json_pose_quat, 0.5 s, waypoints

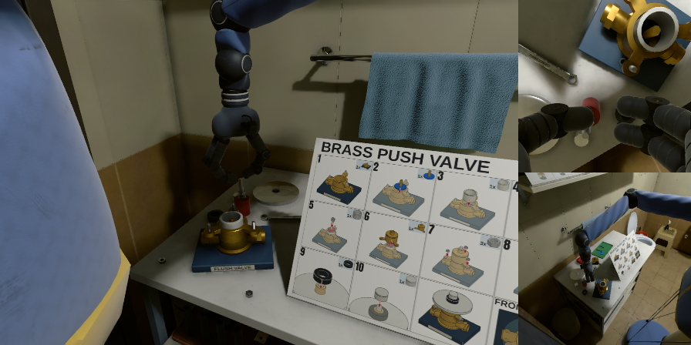R 722 50 929, -4 1 -100, -74 67 4, 21, tips 0 -22 159, 15 21 160, -15 21 160. Camera 69 -281 1276, 84 36 -42, 37 -93 -4
{"arm": {"position": [0.722, 0.050, 0.929], "rotation": [0.016, 0.404, -0.914, -0.012], "gripper": 0.021, "thumb": [0.000, -0.022, 0.159], "index": [0.015, 0.021, 0.160], "middle": [-0.015, 0.021, 0.160]}}

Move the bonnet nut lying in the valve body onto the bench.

{"arm": {"position": [0.711, 0.041, 0.917], "rotation": [0.005, 0.126, -0.992, -0.004]}}
